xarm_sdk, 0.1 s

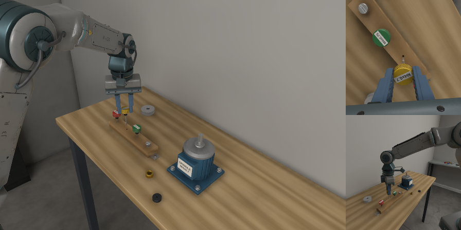R 492 -289 974, 2 -1 -100, -6 100 -1, 28. Base. Camera -243 -315 1437, 82 -16 -55, -15 -99 5
arm.set_servo_cartesian([492.5, -288.8, 974.0, -179.2, 1.4, -176.6])
arm.set_gripper_position(213)
base.move(0.0, 0.0, 0.0)

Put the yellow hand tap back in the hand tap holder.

arm.set_servo_cartesian([492.5, -288.8, 966.9, -179.2, 1.4, -176.5])
arm.set_gripper_position(0)
